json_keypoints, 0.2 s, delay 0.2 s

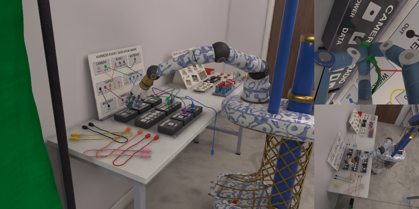R 631 409 883, 61 0 -79, 79 0 61, 6, tips 0 -7 143, 12 5 145, -13 4 146. Base. Camera -192 1474 1375, 49 -80 -34, -85 -52 0
{"arm": {"points": [557.3, 408.6, 977.6, 620.1, 409.1, 874.5, 641.1, 409.0, 890.7], "thumb": [0.0, -7.1, 143.3], "index": [11.8, 5.0, 145.4], "middle": [-13.4, 3.5, 145.6]}, "base": [0.0, 0.0, 0.000]}

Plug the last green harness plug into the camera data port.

{"arm": {"points": [557.6, 408.7, 977.7, 622.9, 409.3, 876.5, 638.7, 409.2, 888.7], "thumb": [0.0, 2.6, 137.5], "index": [-8.8, -4.5, 132.5], "middle": [8.4, -4.9, 132.6]}}
